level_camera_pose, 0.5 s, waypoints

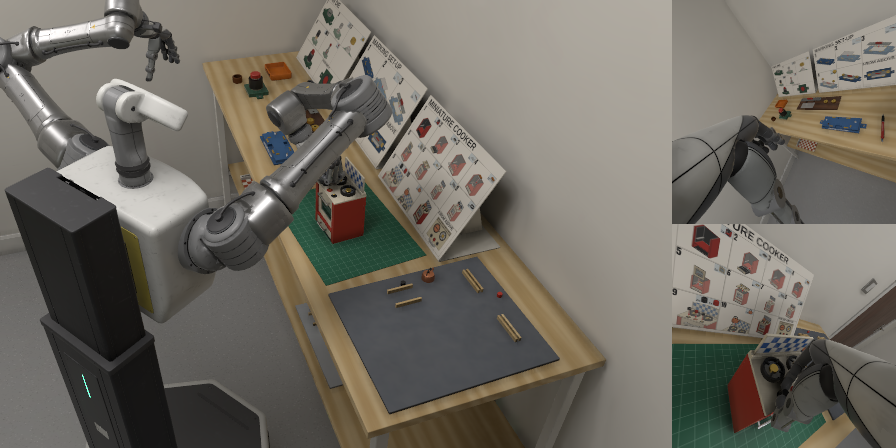R 0 1002 1413, 0 100 0, 93 0 -38, 1, tips 18 39 122, 19 64 123, 7 47 73, -11 44 65. L -447 770 1609, 0 100 0, -30 0 -95, 104, tips 9 10 133, 25 -112 135, 6 -113 135, -11 -113 131. Base. Camera 1148, 2 63 78, 100 -3 0
R500750603500600500593500462001t500500500i500500500m500500500r500500500 L388692652500600500470500405104t500500500i500500500m500500500r500500500 B500500500

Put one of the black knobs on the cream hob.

R500751603501600500593500462008t499495500i499505500r500501499 B500500501
